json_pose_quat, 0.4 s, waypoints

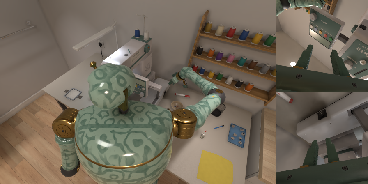R 599 -321 194, 38 35 -86, -67 74 0, 20. L 327 116 288, 41 -81 43, 89 45 0, 44. Base. Camera -253 -60 1014, 67 1 -74, 1 -100 -1
{"right": {"position": [0.599, -0.321, 0.194], "rotation": [0.249, -0.345, 0.900, 0.098], "gripper": 0.020}, "left": {"position": [0.327, 0.116, 0.288], "rotation": [0.720, 0.279, 0.455, -0.444], "gripper": 0.044}, "base": [0.000, 0.000, 0.000]}

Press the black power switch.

{"right": {"position": [0.594, -0.325, 0.184], "rotation": [0.250, -0.341, 0.901, 0.097], "gripper": 0.010}, "left": {"position": [0.327, 0.115, 0.288]}}
